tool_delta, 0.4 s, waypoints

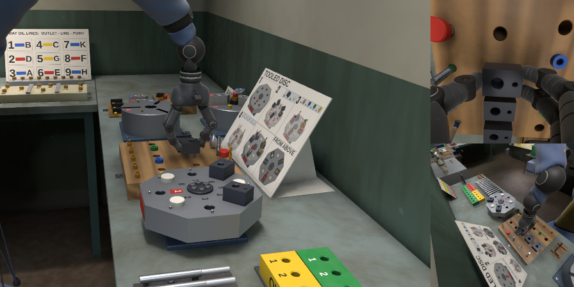R -61 461 1331, 0 100 0, -97 0 -25, 47, tips 0 -35 176, 15 35 178, -15 34 178. Camera 1356, 1 33 94, 100 -3 0

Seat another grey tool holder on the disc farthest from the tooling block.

R522502428500500490485t500537485i500470490m500469490
